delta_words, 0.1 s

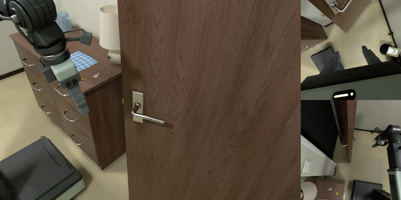R -186 406 469, 15 98 8, 56 -2 -83, 70. Camera 1572, 2 64 76, 100 -3 0

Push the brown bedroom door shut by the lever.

R right 29 up 6 away 12 tipaway 4 cw 7 tipright 4 close 15
